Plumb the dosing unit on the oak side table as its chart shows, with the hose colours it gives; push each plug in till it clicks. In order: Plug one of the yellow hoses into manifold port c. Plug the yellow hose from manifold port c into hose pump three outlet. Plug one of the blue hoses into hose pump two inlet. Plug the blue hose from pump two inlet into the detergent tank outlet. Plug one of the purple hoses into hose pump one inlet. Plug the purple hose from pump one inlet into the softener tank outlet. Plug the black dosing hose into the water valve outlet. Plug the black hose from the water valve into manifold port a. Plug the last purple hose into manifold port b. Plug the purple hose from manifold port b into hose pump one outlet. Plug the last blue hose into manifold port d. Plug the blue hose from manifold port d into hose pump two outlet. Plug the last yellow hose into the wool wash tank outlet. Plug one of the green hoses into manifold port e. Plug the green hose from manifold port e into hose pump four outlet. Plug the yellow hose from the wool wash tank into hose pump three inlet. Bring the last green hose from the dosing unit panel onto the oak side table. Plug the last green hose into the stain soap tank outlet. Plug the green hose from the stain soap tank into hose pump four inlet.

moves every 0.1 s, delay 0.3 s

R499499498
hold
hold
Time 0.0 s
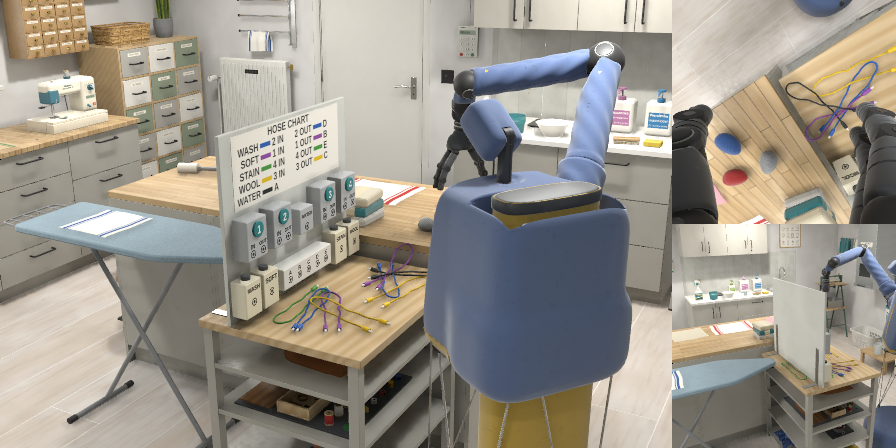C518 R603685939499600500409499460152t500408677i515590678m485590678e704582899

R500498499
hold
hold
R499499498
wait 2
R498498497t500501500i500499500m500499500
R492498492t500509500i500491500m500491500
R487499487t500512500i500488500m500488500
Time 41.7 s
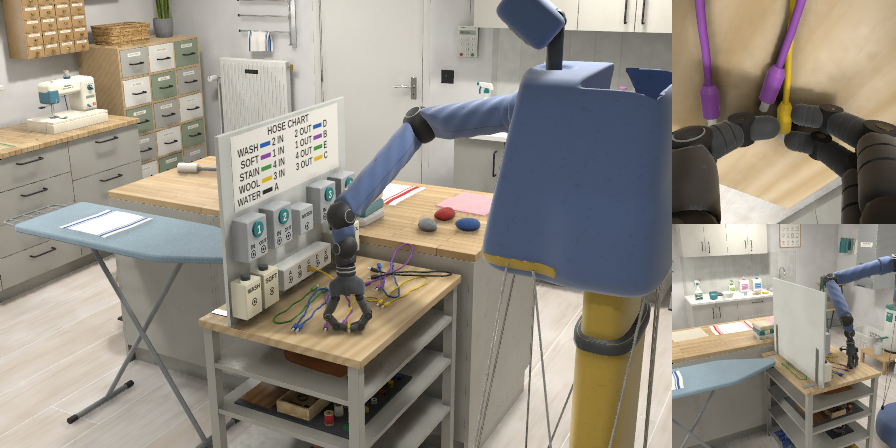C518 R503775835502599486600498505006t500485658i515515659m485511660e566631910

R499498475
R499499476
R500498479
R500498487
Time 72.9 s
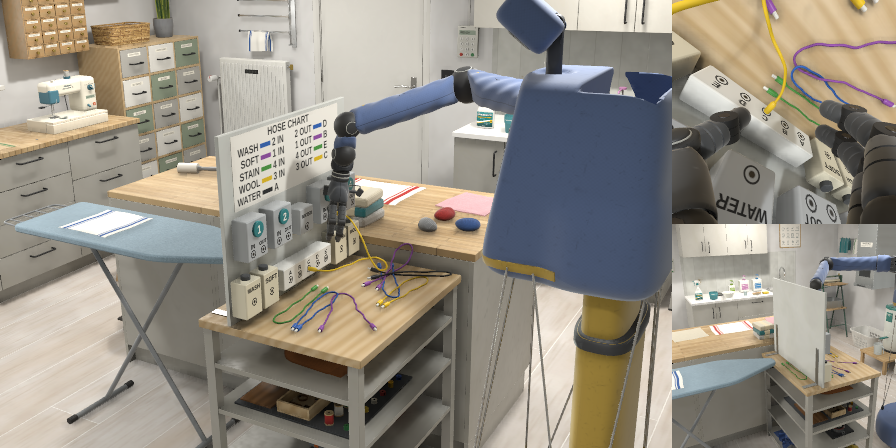C518 R490720909483599497516500401075t500451677i515548678m485548678e606604938

R480523455500476500500e465511481
R481526455500477500500e464515479
R480522455501477500500e463512476
R480522455501477500500e461511473
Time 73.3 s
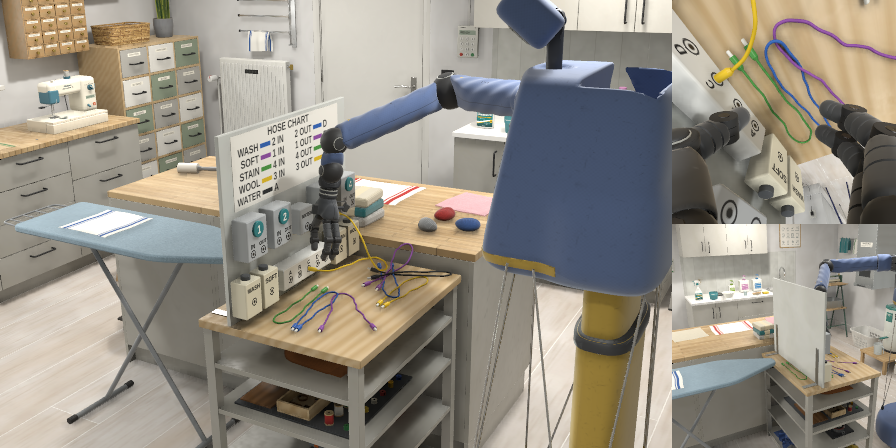C518 R480732887487599491554500416075t500451677i515548678m485548678e587609929

R480524454500476500500e461512471
R481524455500476500500
R481523455500477500500
R480522456501478500500
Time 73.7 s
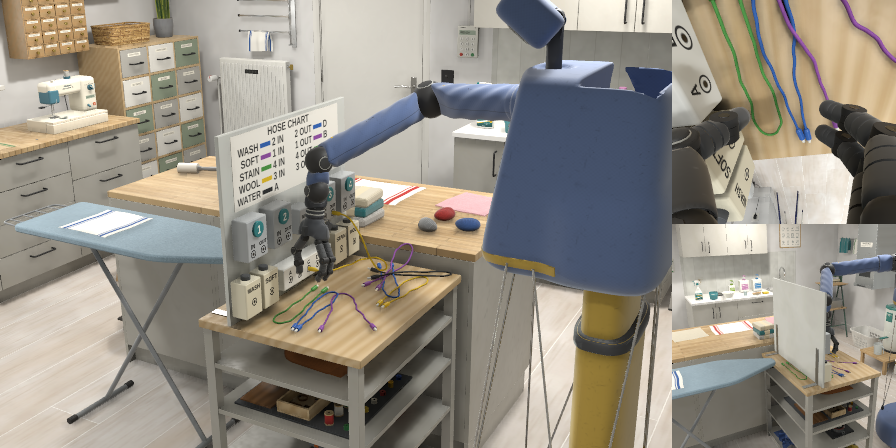C518 R471743868491599488580500440075t500451677i515548678m485548678e570613917

R482521458501478500500
R485517465500482501500
R490512475500488501500
R495505487500494500500
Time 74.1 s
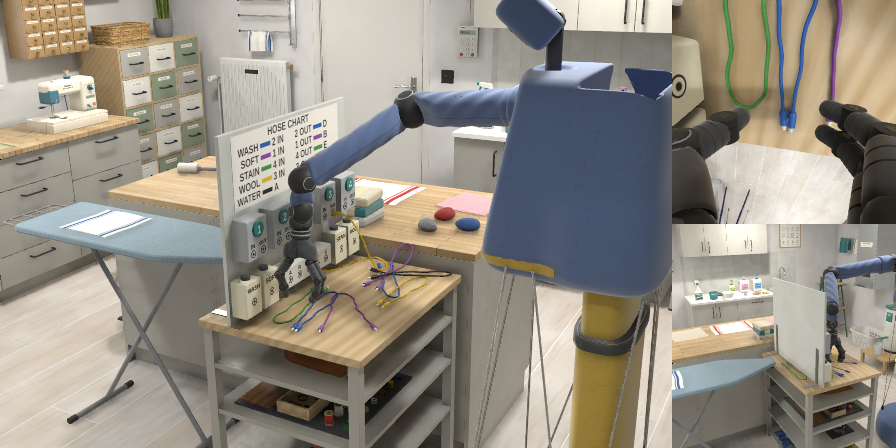C518 R463753850496599486595499470075t500451677i515548678m485548678e554618902

hold
R501498499
hold
R500499498501500501500
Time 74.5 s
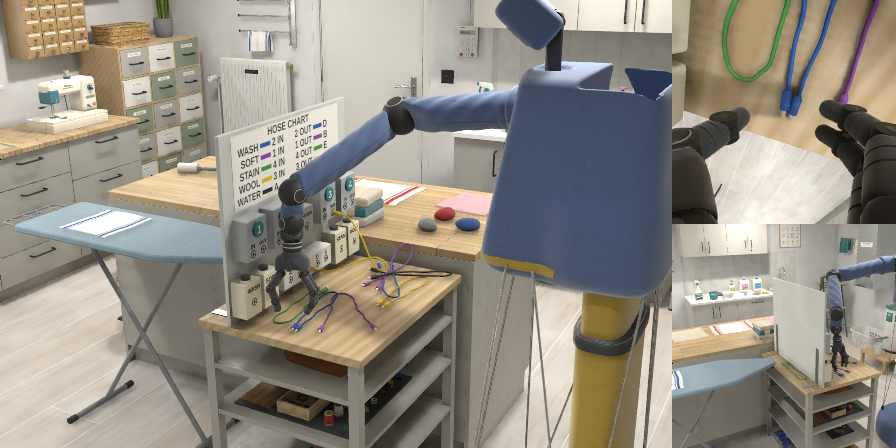C518 R460757843498599486598499482075t500451677i515548678m485548678e549620896

R496500499503502503500
R491502499505505504500e497501495
R487503499507508506500e494502492
R485504500510509508500
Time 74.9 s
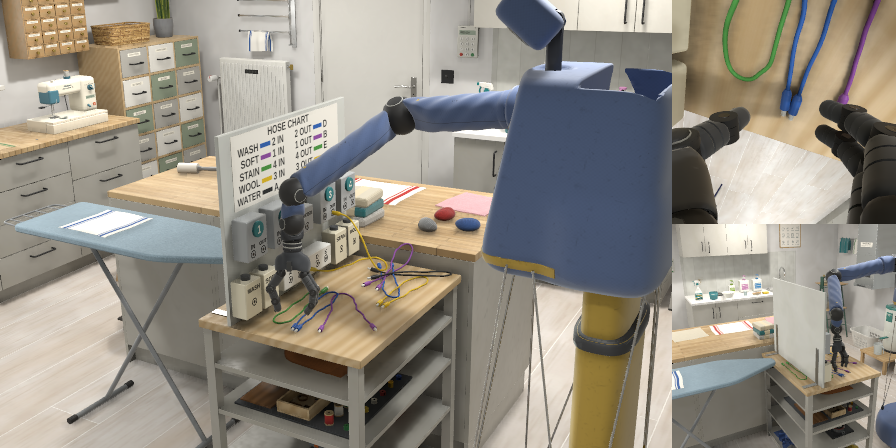C518 R460757843497599487598500481075t500451677i515548678m485548678e549620896

R485505500510509509500
R486505499509508508500
R491508500507506506500
R496511499504503503500
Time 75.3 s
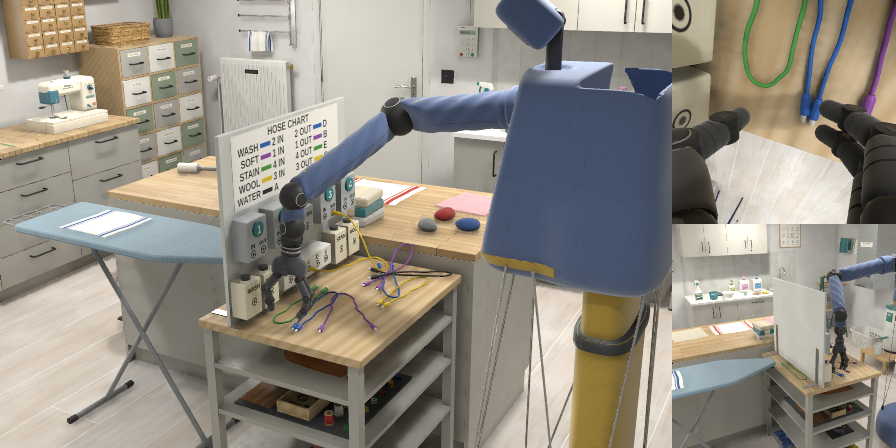C518 R453759844485599500594514469075t500450677i515548678m485548678e546621892

R502511497
R507508496
R513504494
R518501492
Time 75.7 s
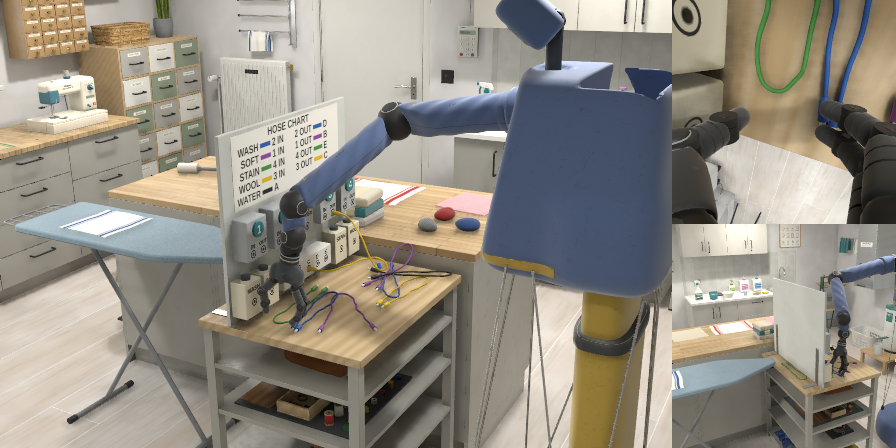C518 R450764844481598507591521465075t500450677i515548678m485548678e545624889

R521501491
R522501491
R517497493i500505501m500506501
R511491496i500506501
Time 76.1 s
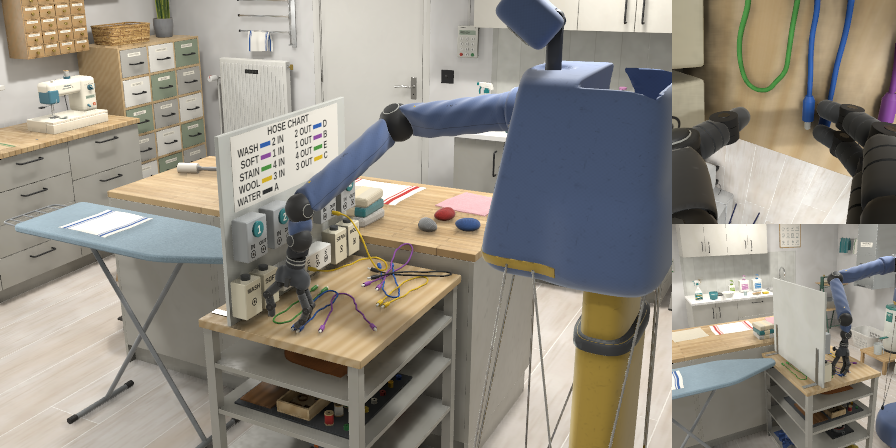C518 R457764842480598507591521465071t500450677i515544677m485544677e547625892

R503485500496497497500i500502500m500501500
R499487505492494493500e504491506
R498492508490492492500i500499500
R498496508490492492500
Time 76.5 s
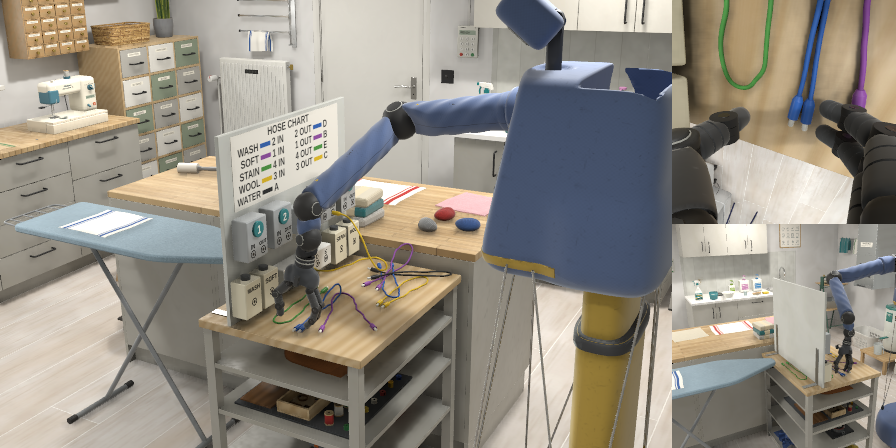C518 R461761840482598505592519467076t500450677i515549678m485549678e549623896

R498498506491493493500
R498498504494495495500
R500499501497498497500
hold
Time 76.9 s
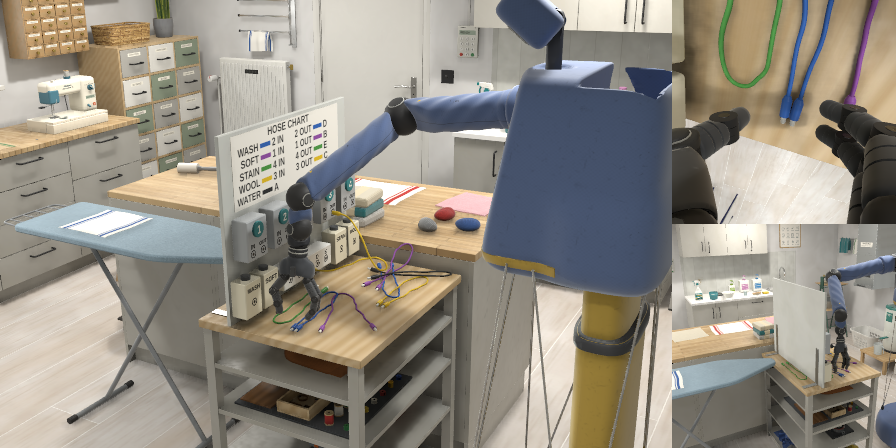C518 R461760843492599491597505474075t500450677i515548678m485549678e550621897

hold
hold
R512500504499500496500
R525502509498500492500
R536504514497500488500
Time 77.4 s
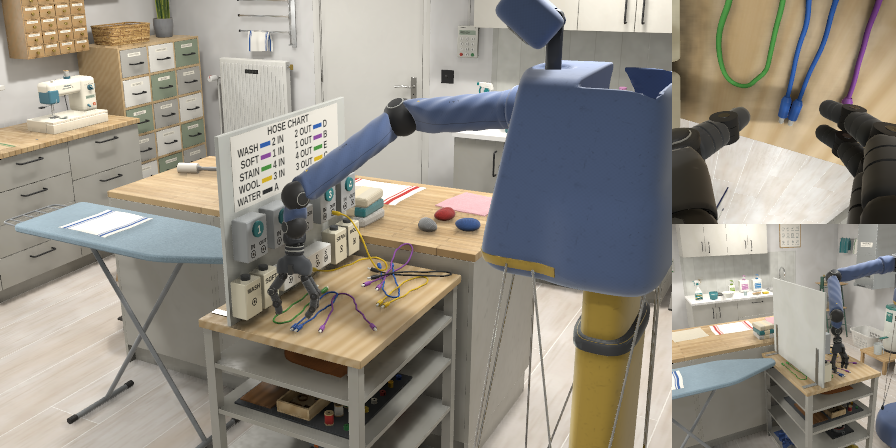C518 R461760844496599487597501477075t500450677i515548678m485549678e550622896

R540506515497499486500
R530512511497500489500
R517517504498500494500
R514514497500500497500
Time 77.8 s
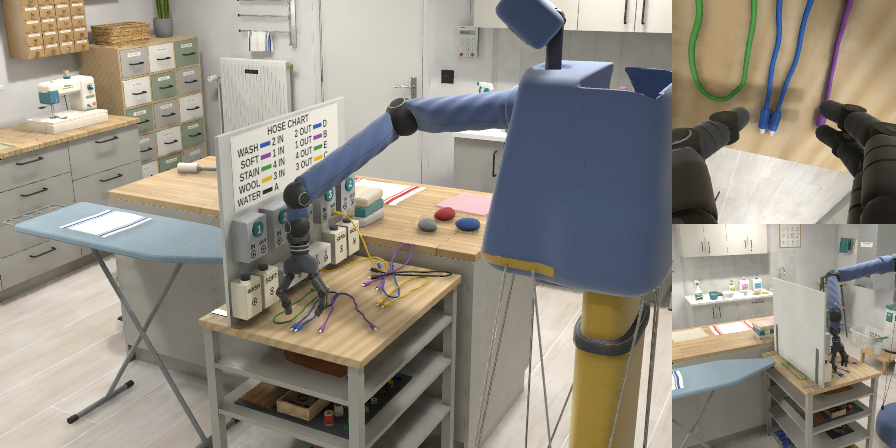C518 R470761848506599484597490477075t500450677i515548678m485549678e552622899

R516506491
R520501488
R523501487e505501506
R523500486
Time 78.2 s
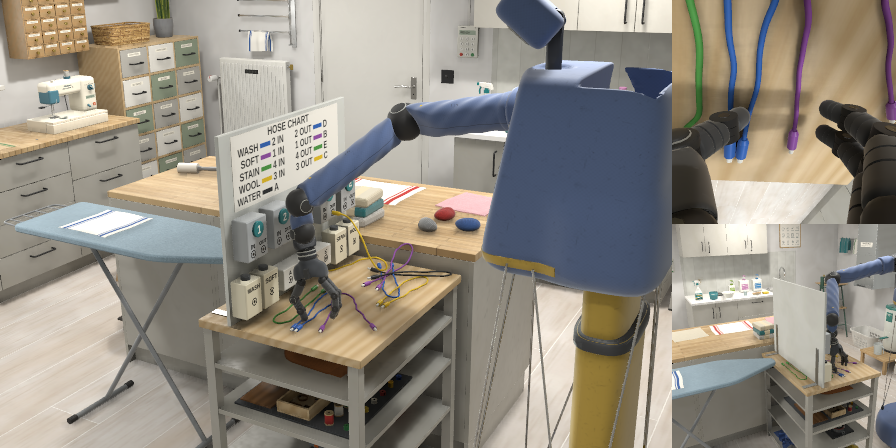C518 R481767850517597482595479478076t500450676i515548678m485549678e554626900

R520498486
R509487490
R493476495500501501500t500501500
R472480499501503505500
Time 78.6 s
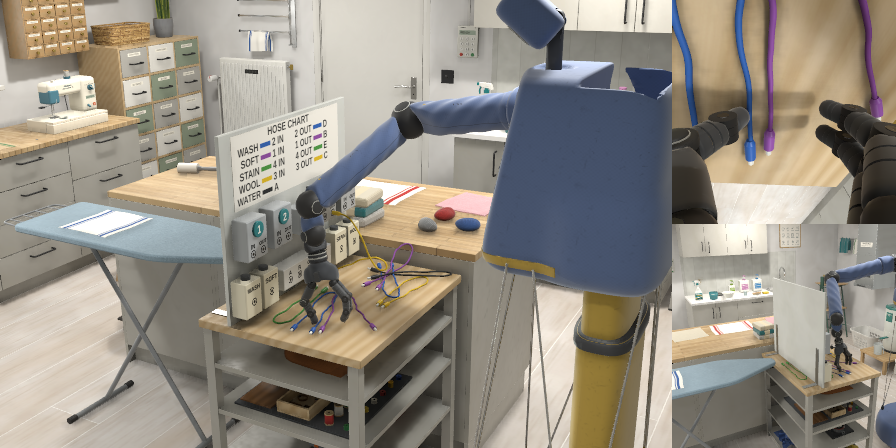C518 R489767846516597482595480478076t500450676i515548678m485549678e556625903

R455491499502504507500
R448498498503505508500
R449499498503505509500
R459499498502505508500
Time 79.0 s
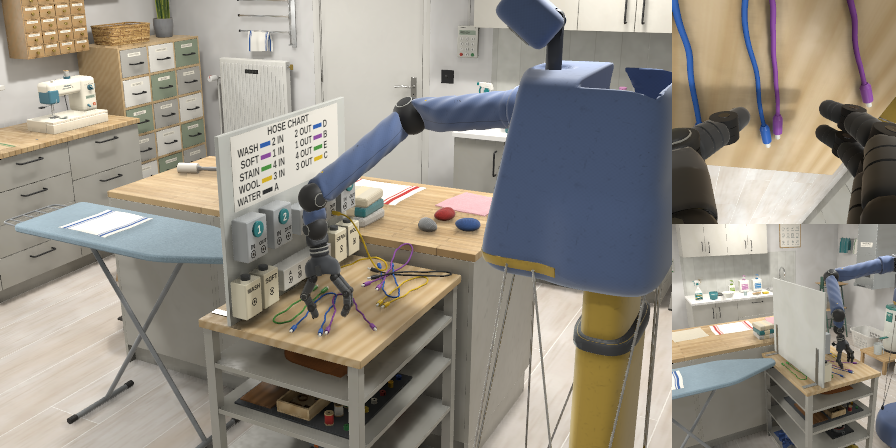C518 R483761844511598483596485475075t500451676i515548678m485549678e555622902

R471498499502504507500
R485498499
hold
R500499499
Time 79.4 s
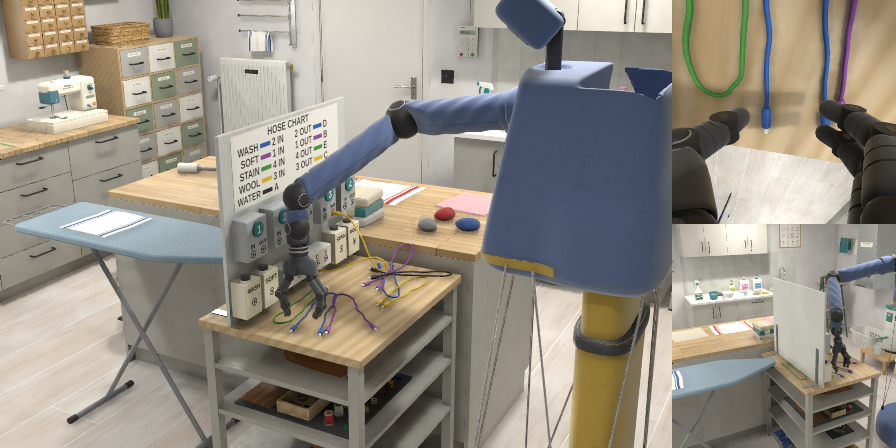C518 R463761843500599485595495468075t500451676i515548678m485549678e550624896

hold
hold
hold
R500499499
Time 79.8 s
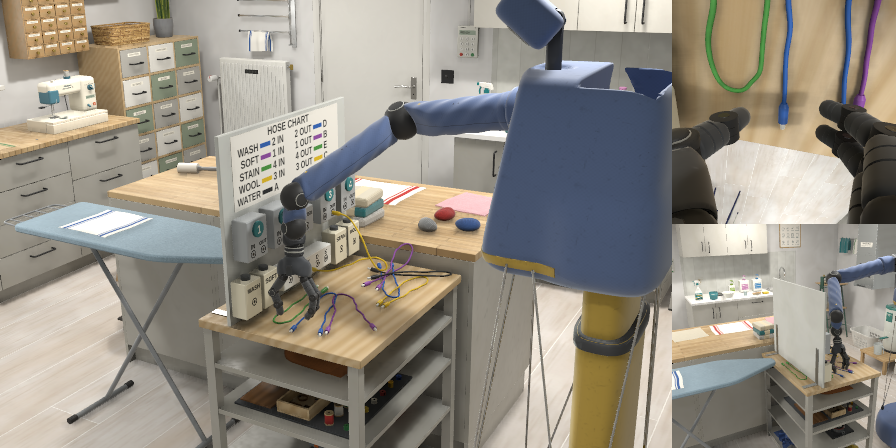C518 R461761843497599486594498467075t500451676i515548678m485549678e550624896

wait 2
R500503498t500504496i500496496m500496497
R500508497500499500500t500509490i500488484m500488485
R500510497t500512484i500487482m500487482
R500509497500499500500t500512486i500489487m500489486e495505493
R500509497500498500500t500508491i500490495m500490494
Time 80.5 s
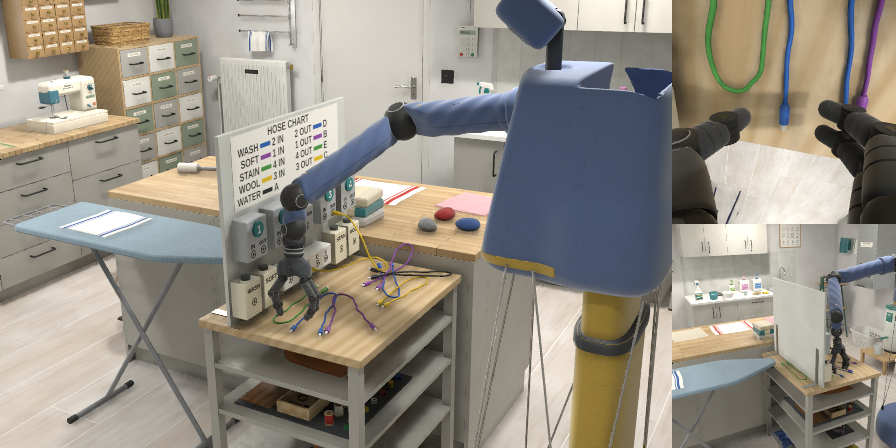C518 R461763843497599486595498468065t500455673i515542673m485543674e550626895

R500508497i500490499m500489499
R500508497t500502499i500494500m500495500
R500507497501499501500t500504500i500495500m500495500
R500507497t500506501i500498500
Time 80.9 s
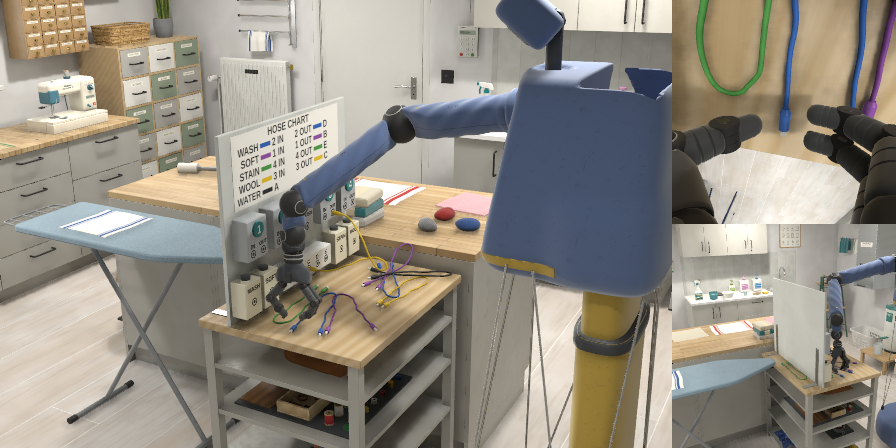C518 R460767843498599486595498470038t500468658i515528660m485528660e548627893

R500506497500499500500t500503501i500500499m500500499
R500506497500498500500t500505499i500498499m500498499
R500505497t500502500i500499500m500499500
R500504498500499500500t500503498i500496499m500497499
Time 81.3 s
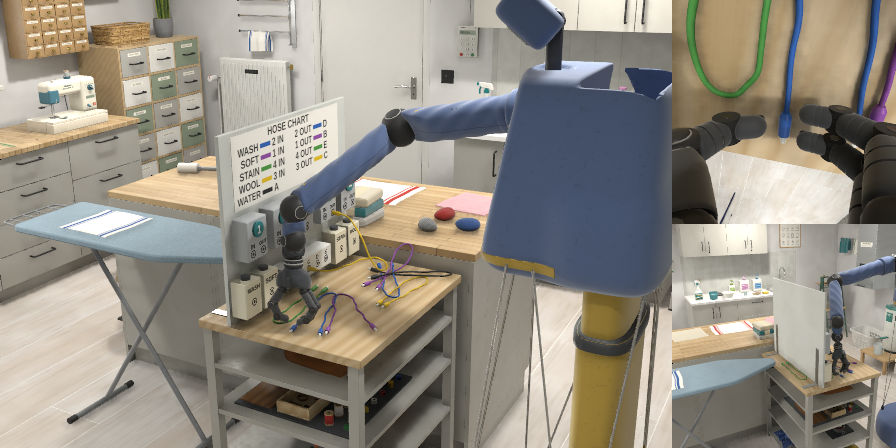C518 R460770842497599486596498471029t500472659i515524660m485524660e548629892

R500504498500499500500t500501500i500500501m500500501
R500503498i500501500
R501502497
R501501498i500501500
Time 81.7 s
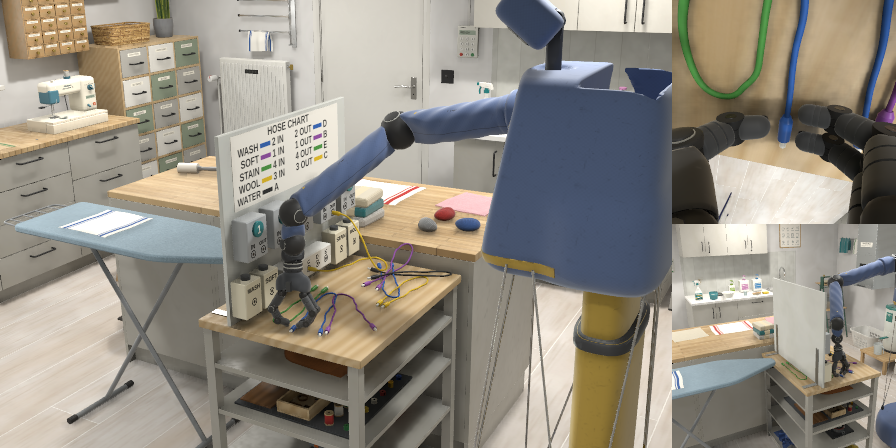C518 R460773841498599486596498473025t500475658i515522660m485523659e547631891

R501502498
hold
R500500499
hold
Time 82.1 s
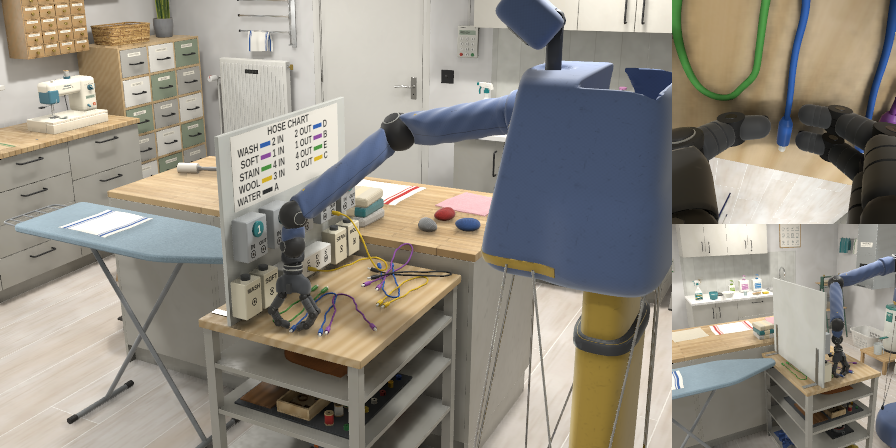C518 R460774841498599486596498473025t500475658i515523659m485523660e547632890

Ri500501502
Rt500504501i500497502m500496500
R500501499t500505500i500496501m500495500
R500502499m500495500
Rt500504500i500496501m500495500
R500502500i500496501m500495500
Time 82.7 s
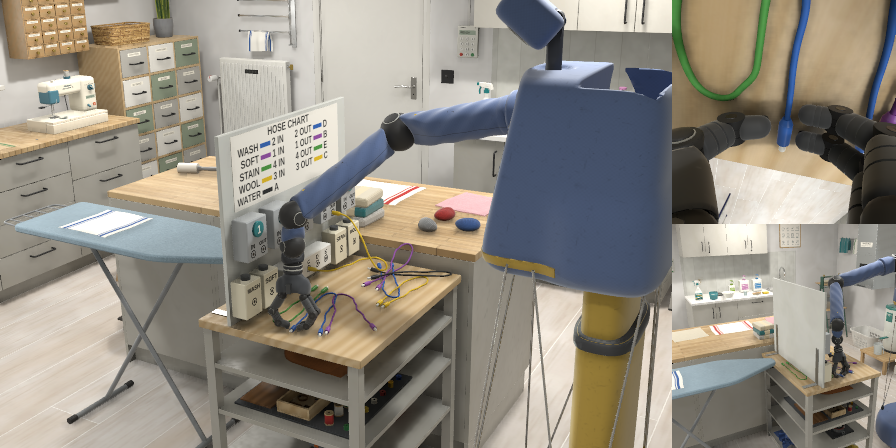C518 R460774841498599486596498473022t500477659i515522659m485522660e547632890

Rt500503500m500495500
Rt500503500i500497502m500495500
Rt500498500i500497502m500499500
Rt500498500
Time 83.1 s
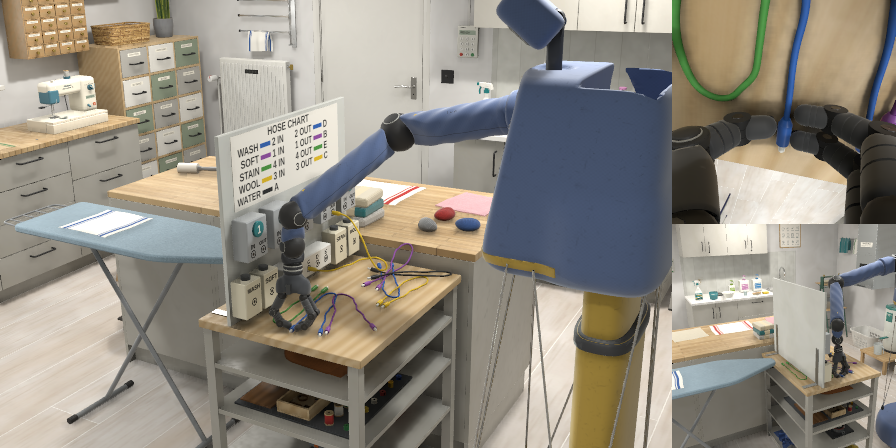C518 R460775841498599486596498473012t500482658i515517658m485516660e547632889

Ri500497501
Ri500497501
Ri500497502
Ri500497502
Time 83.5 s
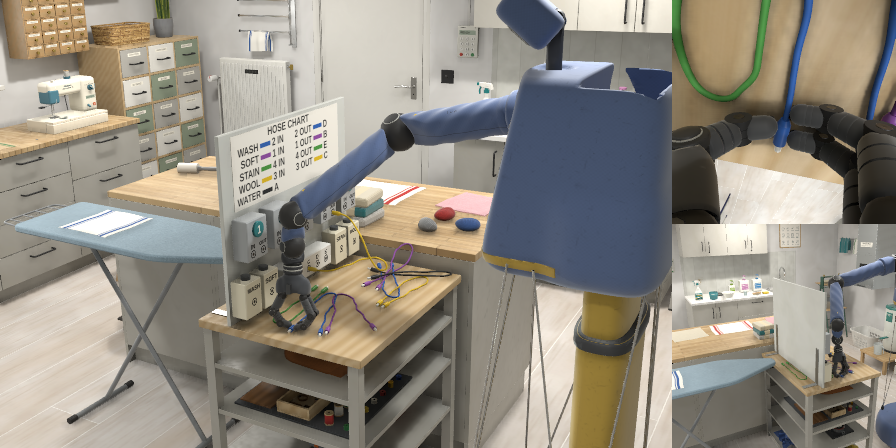C518 R460775841498599486596498473011t500481658i515514659m485514661e547632890

Ri500497502
Ri500497502
Ri500497501
Ri500496501
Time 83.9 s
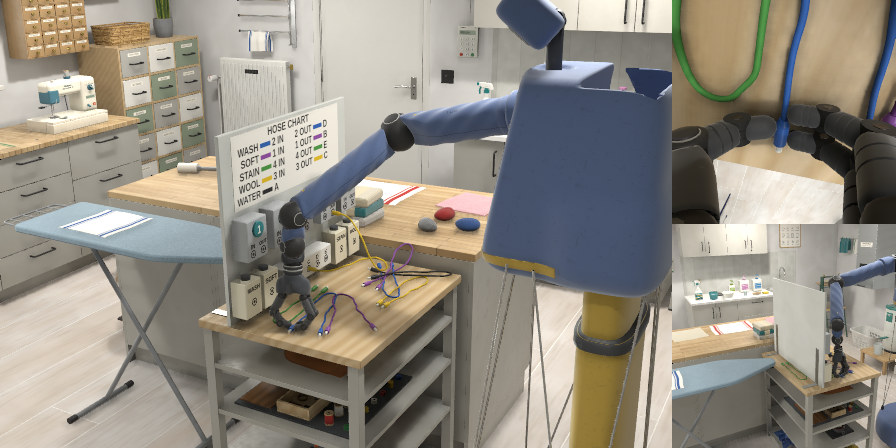C518 R460775841498599486596498473010t500481658i515512659m485514661e547632890

hold
hold
Ri500497501
Ri500500501
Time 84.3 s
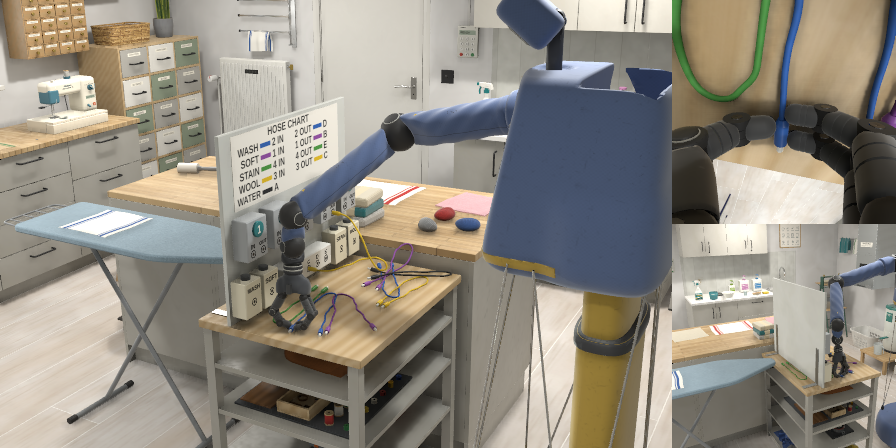C518 R460775841498599486596498473009t500480658i515509659m485514661e547632890

Rt500506498i500498500m500496498
Rt500511495i500494497m500492495
Rt500514493i500491496m500489494
Rt500513493
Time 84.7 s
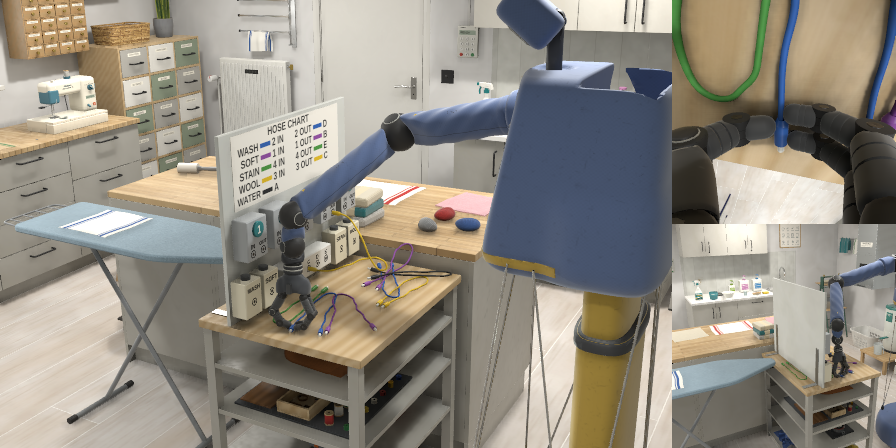C518 R460774841498599486596498473009t500480658i515509659m485514661e547632890

Ri500491496m500489495
hold
hold
R500492499500500501500t500510495i500491497
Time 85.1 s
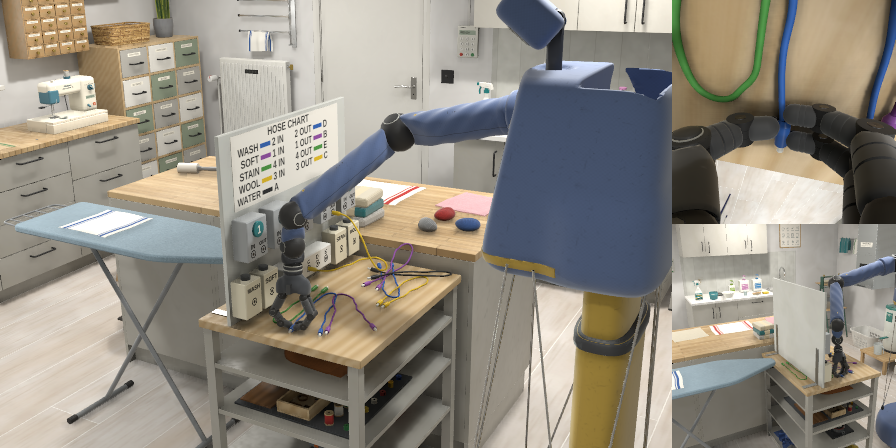C518 R460775841498599486596498473004t500484657i515508658m485513659e547632890

R501481499500500502500i500492497m500490496
R503466499500501502500
R507456500499502501500t500507497i500494497m500493497
R513449502497505501500m500492497
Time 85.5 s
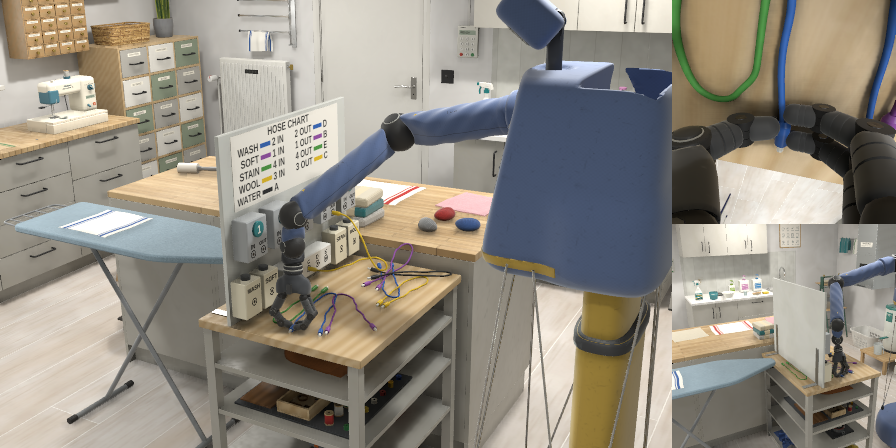C518 R460773841497599486596499473004t500484657i515508659m485513660e548630892

R518448503495507502500t500508496i500493496m500491496e527476534
R521448504494508502500t500509495i500492495e531477535
R522449505493508502500e533480534
R522449506492508502500e540483535
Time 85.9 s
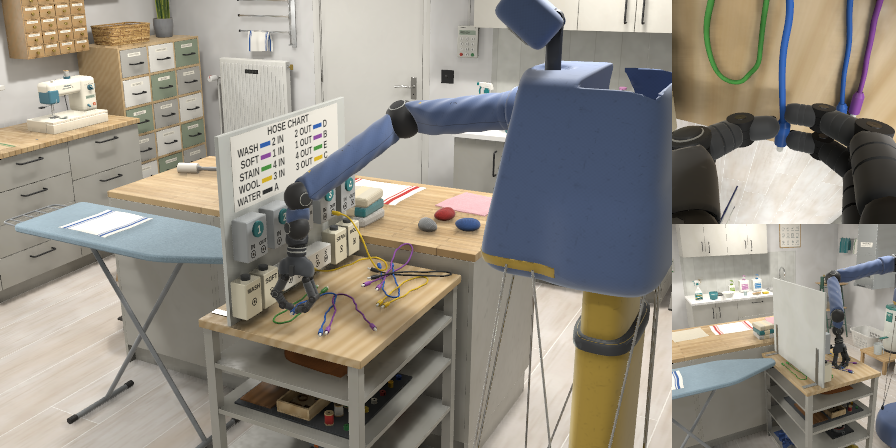C518 R464754842493598484595501468005t500484658i515509660m485513661e556619904

R523450508491508503500e545486536
R524450511490508504500e552490537
R526452513489508505500e559494537
R527451515489508506500e563493535
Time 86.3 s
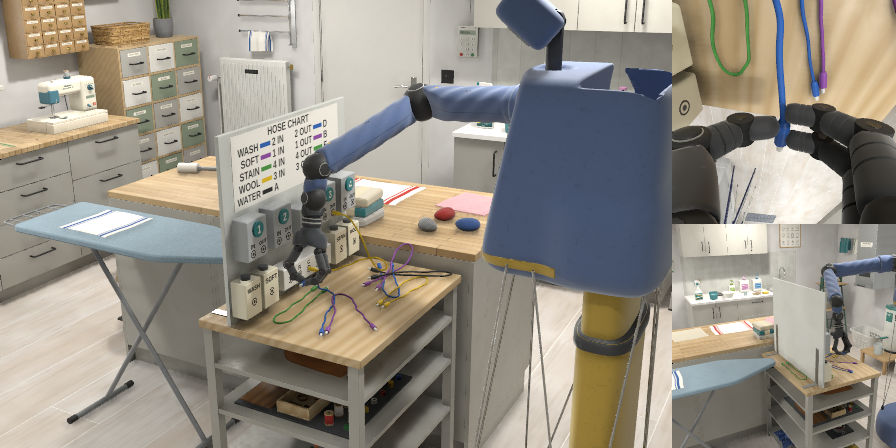C518 R473733844486596475590502456004t500484658i515509660m485513661e574611920

R527453515489508505500e561494530
R526454514491508504500e558493524
R526454514493508504500e554490521
R526454513495508502500
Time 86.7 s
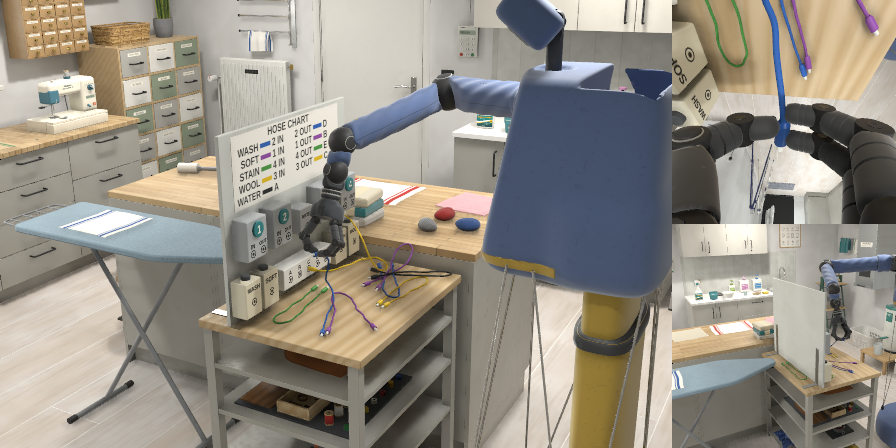C518 R482715849476591466585502447004t500484658i515509660m485513661e593608932

R527454513497508500500
R523450514499508500500
R521451512500508500500e534479507
R514449510500507499500e524477504
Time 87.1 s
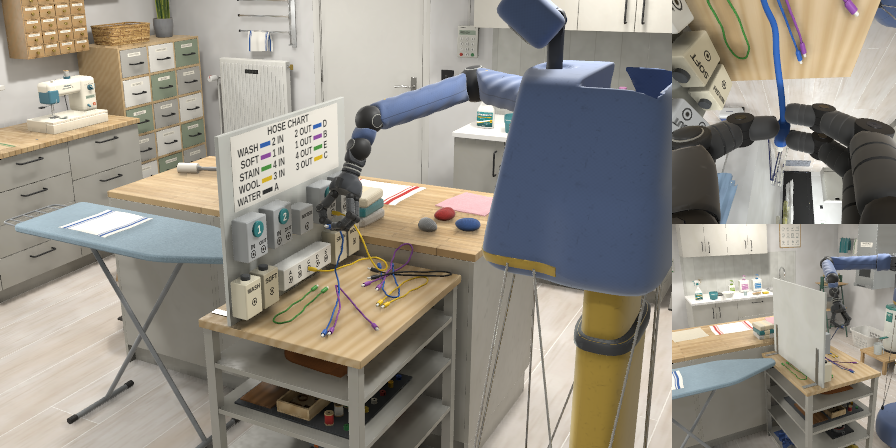C518 R495693856465585460576501435004t500484658i515509660m485513661e620601942

R506445509500507499500e517475502
R501445508500508499500e511476500
R499445508500508499500e509475499
R499444507500508499500e507474498
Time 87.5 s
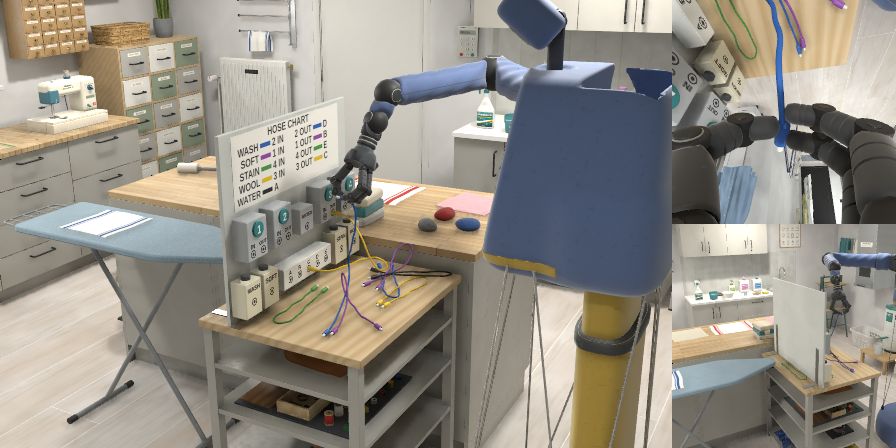C518 R502672862461585464568501427004t500484658i515509660m485513661e631591944

R500444507500508499500e507476498
R500445507501508500500e506476497
R500449507501508500500e504477496
R500458504500506499500
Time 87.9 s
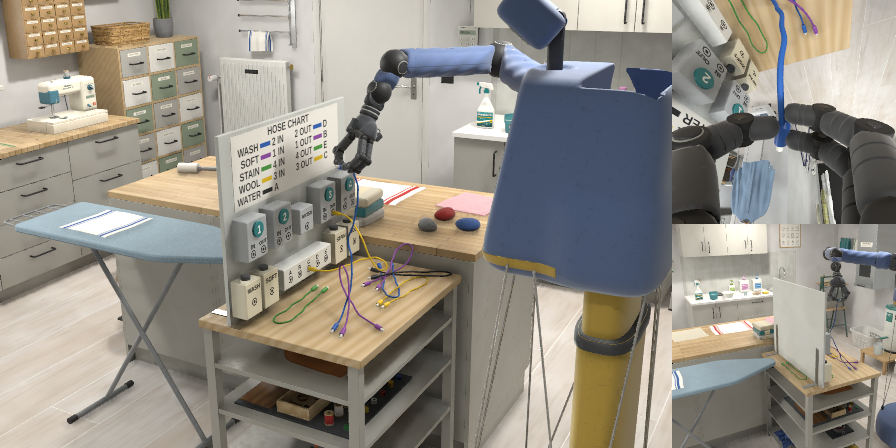C518 R502649866456584469558500419004t500484658i515509660m485513661e635580944

R500470502500504499500
R499484501
hold
hold
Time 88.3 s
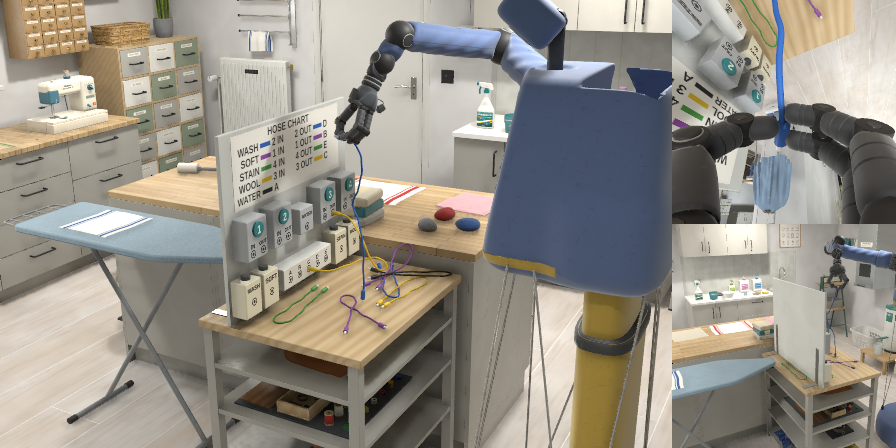C518 R502631869454584473550500414004t500484658i515509660m485513661e636573942

hold
hold
hold
R501498497
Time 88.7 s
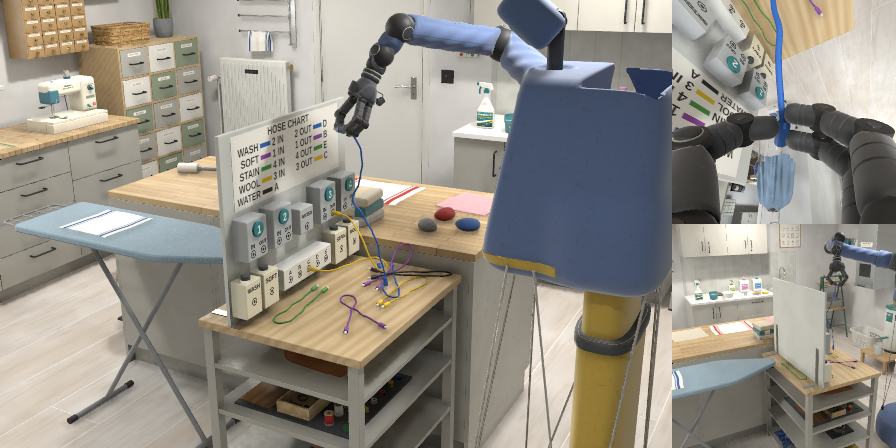C518 R502627870454585474549500413004t500484658i515509660m485513661e636572942

hold
R500498497
hold
hold
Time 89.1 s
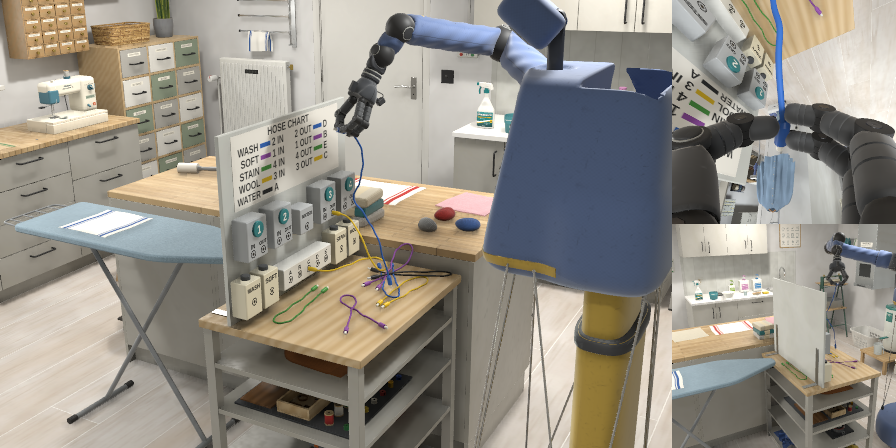C518 R502627870454585474549500413004t500484658i515509660m485513661e636572942

hold
hold
hold
hold
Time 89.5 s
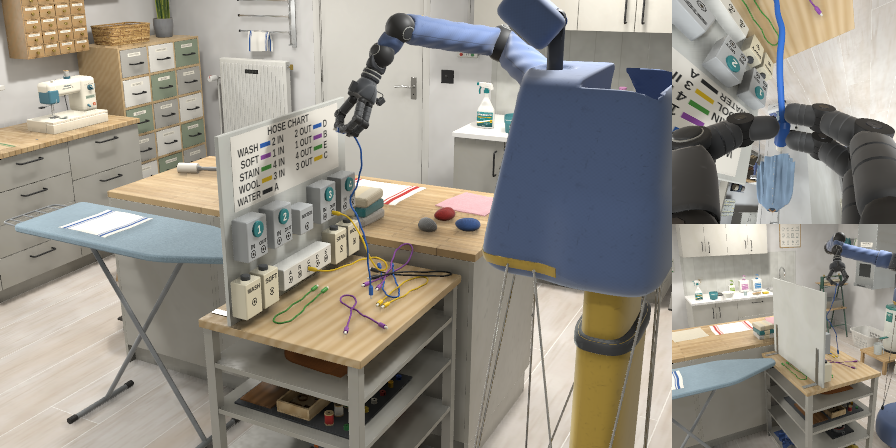C518 R502627870454585474549500413004t500484658i515509660m485513661e635572942

hold
hold
hold
R501498498
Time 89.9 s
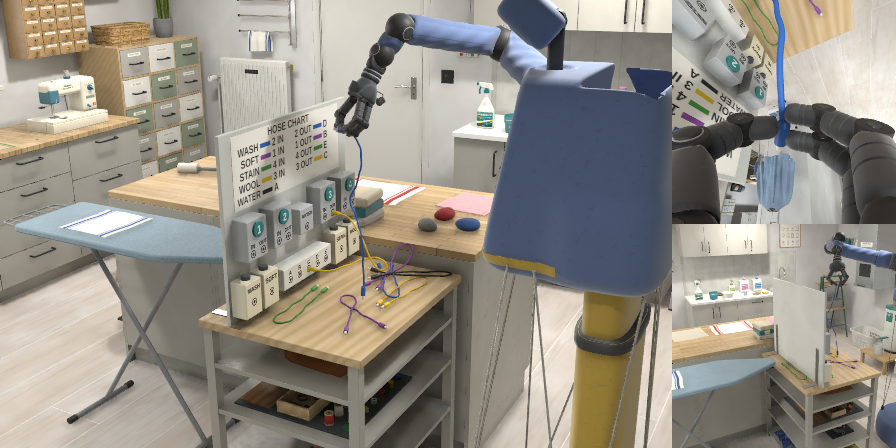C518 R502627870454585474549500413004t500484658i515509660m485513661e635572942

hold
hold
hold
hold
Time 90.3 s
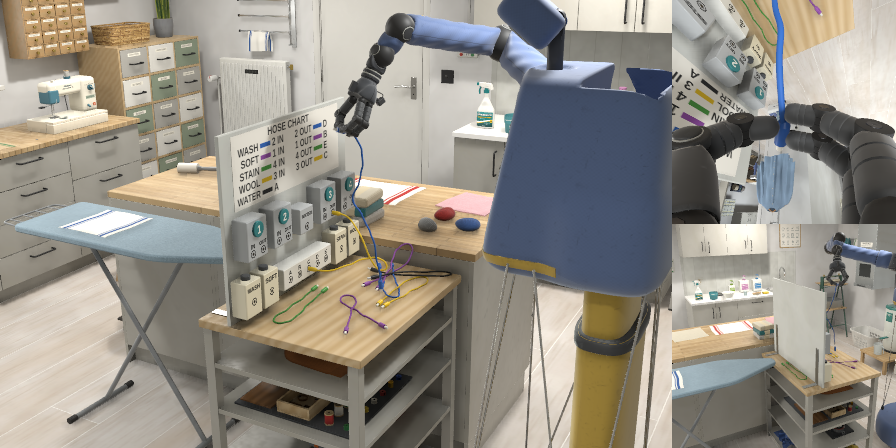C518 R502627870454585474549500413004t500484658i515509660m485513661e635572942

hold
hold
hold
hold
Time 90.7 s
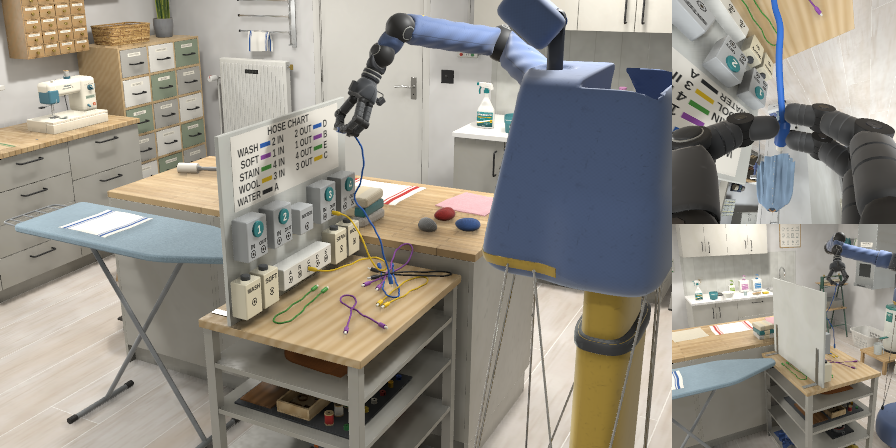C518 R502627870454585474549500413004t500484658i515509660m485513661e635572942

hold
hold
hold
hold
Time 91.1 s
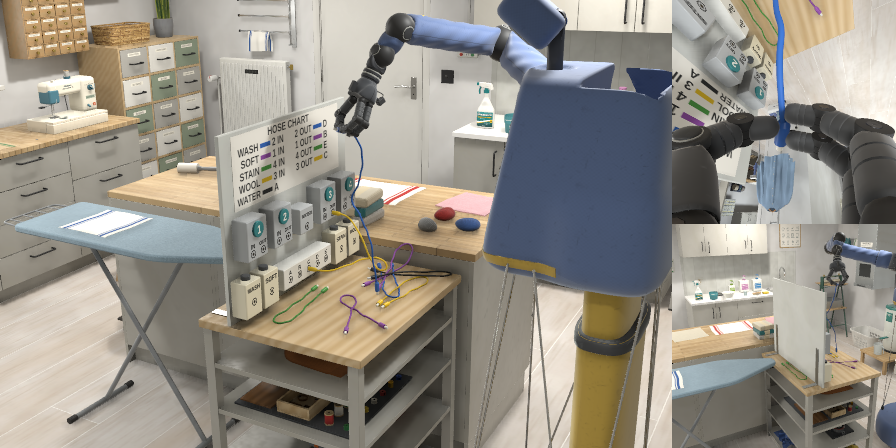C518 R502627870454585474549500413004t500484658i515509660m485513661e635572942

hold
hold
hold
hold
